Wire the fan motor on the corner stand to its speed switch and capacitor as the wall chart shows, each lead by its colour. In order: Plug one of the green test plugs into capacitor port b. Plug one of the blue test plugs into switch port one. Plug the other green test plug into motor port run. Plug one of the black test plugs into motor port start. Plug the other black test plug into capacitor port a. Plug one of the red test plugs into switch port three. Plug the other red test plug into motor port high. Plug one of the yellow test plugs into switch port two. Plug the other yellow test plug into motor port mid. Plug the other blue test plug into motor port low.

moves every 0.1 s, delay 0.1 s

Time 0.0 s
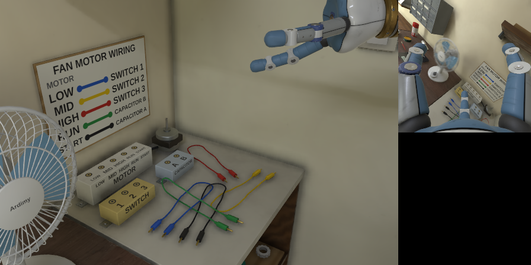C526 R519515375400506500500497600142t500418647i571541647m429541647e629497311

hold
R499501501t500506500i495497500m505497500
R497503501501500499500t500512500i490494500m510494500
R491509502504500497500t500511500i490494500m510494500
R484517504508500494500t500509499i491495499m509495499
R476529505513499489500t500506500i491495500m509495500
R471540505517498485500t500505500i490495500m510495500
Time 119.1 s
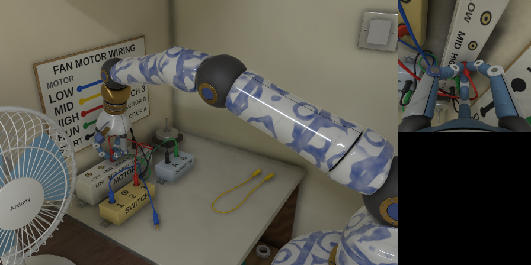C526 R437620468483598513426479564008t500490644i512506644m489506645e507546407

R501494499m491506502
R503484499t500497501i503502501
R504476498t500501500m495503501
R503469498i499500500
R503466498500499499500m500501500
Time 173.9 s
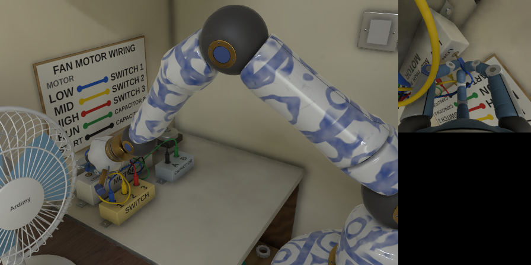C526 R426615450436555553441420511010t500481647i510501643m489498642e510522380

hold
R500503500
hold
hold
hold
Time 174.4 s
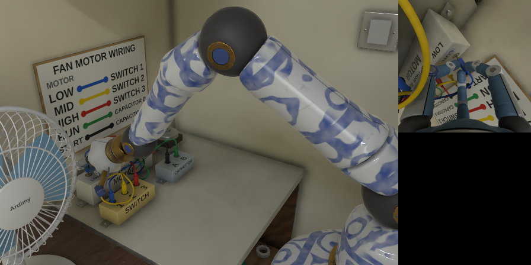C526 R426616450436555553441420511010t500482647i509502643m489498642e509523380

R501503500
R501504500
R500504500
R499504500t500499500
hold
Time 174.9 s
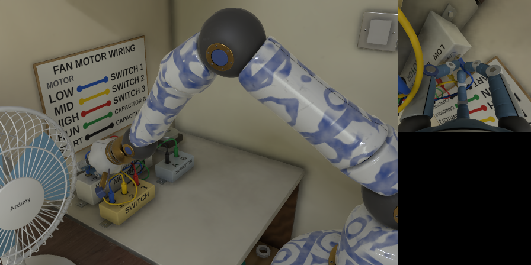C526 R426617450436555553441420511010t500482647i509502643m489498642e509523380

hold
R501503500t500499499
hold
hold
hold
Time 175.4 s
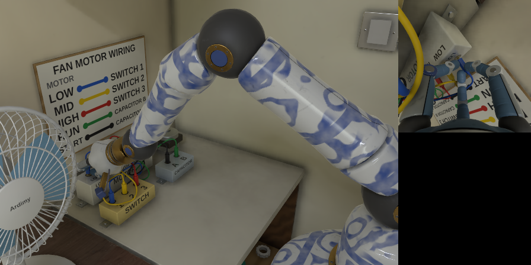C526 R426617450436555553441420511011t500480646i509502643m489499643e509523380

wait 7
R500501500t500502501i508508504m494511505
R500500500499500498500i510510505m492513505
R498498501494500493500i511510505m492515505
R497496502489500488500i506505502m493511503
R497496503487500485500i500499500m496507502
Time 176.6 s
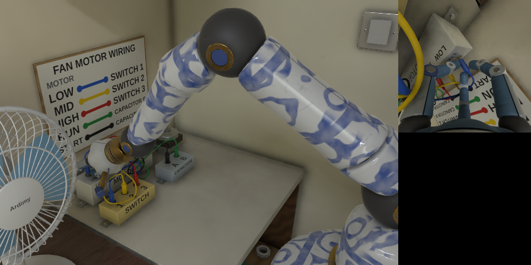C526 R426617450438560551437423514022t500482647i517511647m484509647e509523381

R498497504487500484500i498498499
R498498504487500484500i497498499m497502501
R498498504486500484500
R497498504486499484500m498500501
R497499505486499484500
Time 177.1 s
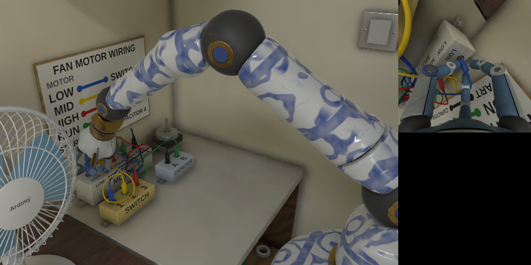C526 R425617450459585534419450530023t500482647i516510647m483513648e510525388

R497499505486500484500t500499500m498500501
R497499505487500485500
R498500503492500491500m496502501
R500501502497500497500m495503501
Rm494504501
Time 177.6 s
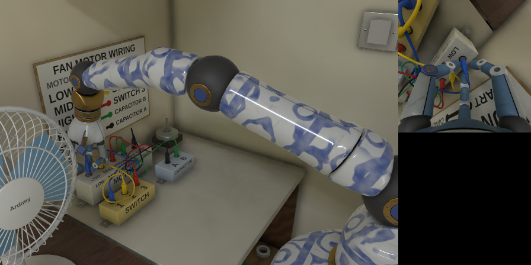C526 R424617451483598513410479537020t500481647i516510647m486508647e503545399

hold
R500501501t500504500i497498500m499501501
R500500498t500506500i496497500m502499501
R500500496t500506500i495497500m503499501
R500500496t500506500i495497500m504498501
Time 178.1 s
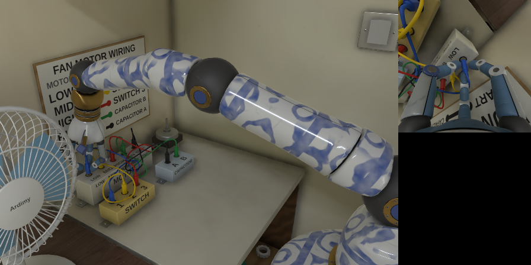C526 R425617450483598513410480537016t500484647i514509647m487507646e503545399

Rt500506500i495497500m500501500
Rt500506499i499499499
Rt500504498i494496497m507496497
Rt500510494i486491492m516491492
Rt500513493i482489489m520488489
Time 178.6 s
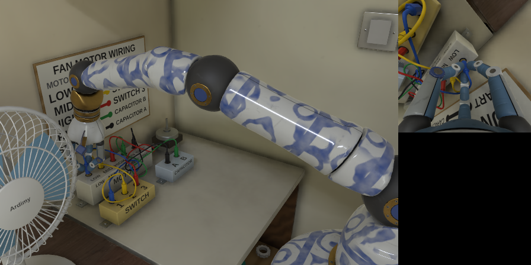C526 R425617449483598513410480537010t500491647i511507647m486508647e503544398

hold
hold
Rt500510494i485492490m517491490
Rt500503497i492496495m509496495
Rt500494499i501501498m500501498
Rt500492500i504503499m497503499
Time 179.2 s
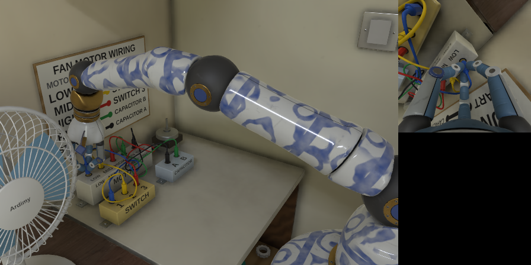C526 R425617449483598513410480537008t500491646i511505647m488506647e503544398

R500500500t500492501i504504500
Rt500496501i504503501m498503500
R499500501i502501501m499502500
R498499502
hold
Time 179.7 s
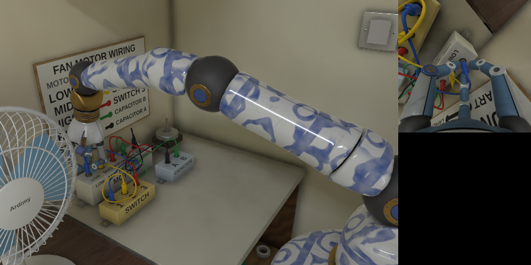C526 R424617449483598513410480537020t500482647i515509647m484508646e503545398

R499500501
Ri499500500
hold
hold
Rm499502501
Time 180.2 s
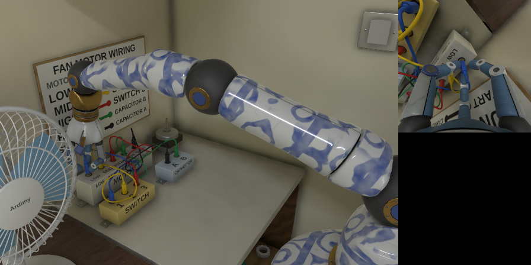C526 R424617450483598513410480537019t500482647i515509647m485508646e503546399

Rt500505500i495497500m503499501
hold
Rt500505500i495497500m500501500
Rt500503500i495497500
Rt500500499i495497500
Rt500504498i496497497m504498498
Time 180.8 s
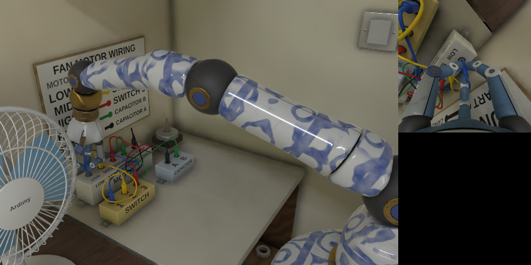C526 R424617450483598513410480537011t500487647i510506648m486508647e503546399

Rt500510495i488493492m513493494
Rt500514494i484491489m517491491
Rt500513494i485491490
hold
Rt500513493i484491489m517491490
hold
Rt500515492i482490487m519489488
Rt500516491i480489486m520488487
Rt500517491i479488485m521488486
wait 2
Rt500515492i482490487m519489488
R500499500500500500500t500506496i492495494m511494494
Rt500497499i503502499m501499499
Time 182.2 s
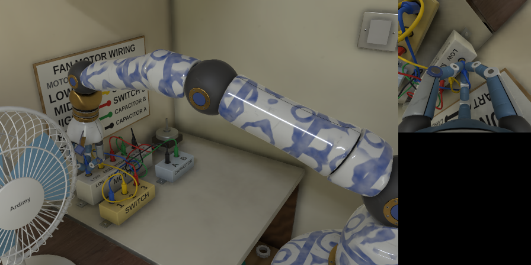C526 R424617450483598512409480537007t500489646i508504646m487507646e503546399

Rt500494500i507504500m498501500
Rt500494501i507505501m497502501
R500500500
R500500501t500499500
R501500503i501500500
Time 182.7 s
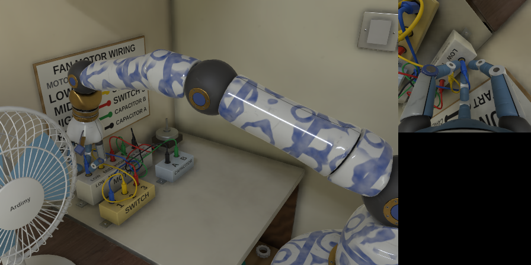C526 R424617450483598512409480537019t500482647i515509647m485508647e503546399

hold
Ri499500500m498502500
R500500501
hold
Rm496503501
Rt500504500i496497500m502500501
Rm502499501
Rt500504501i495497500m503499501
